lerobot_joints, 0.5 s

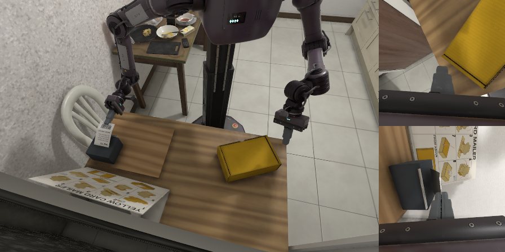R joints -49 53 -29 63 78 9 2, 192 -626 131, 90 -41 -13, 12 -6 99, 0. L joints 9 27 -27 111 -55 -68 31, 479 112 176, 47 -10 -87, -77 -53 -36, 0. Torso joints 908. Base. Camera 804 -309 906, -55 6 -83, 18 98 -5
{"right_j1.pos": -49.0, "right_j2.pos": 52.7, "right_j3.pos": -29.2, "right_j4.pos": 63.4, "right_j5.pos": 77.9, "right_j6.pos": 8.5, "right_j7.pos": 2.1, "right_grip.pos": 0, "left_j1.pos": 8.9, "left_j2.pos": 27.3, "left_j3.pos": -27.1, "left_j4.pos": 110.8, "left_j5.pos": -54.5, "left_j6.pos": -67.7, "left_j7.pos": 30.9, "left_grip.pos": 0, "t1.pos": 908.0, "forward.pos": 0.0, "left.pos": 0.0, "turn_left.pos": 0.0}

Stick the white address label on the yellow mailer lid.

{"right_j1.pos": -53.9, "right_j2.pos": 52.9, "right_j3.pos": -24.4, "right_j4.pos": 67.6, "right_j5.pos": 78.7, "right_j6.pos": 9.6, "right_j7.pos": 0.5, "right_grip.pos": 0, "left_j1.pos": 8.9, "left_j2.pos": 27.3, "left_j3.pos": -27.1, "left_j4.pos": 110.8, "left_j5.pos": -54.6, "left_j6.pos": -67.7, "left_j7.pos": 30.9, "left_grip.pos": 0, "t1.pos": 907.8, "forward.pos": 0.1, "left.pos": 0.0, "turn_left.pos": 0.0}
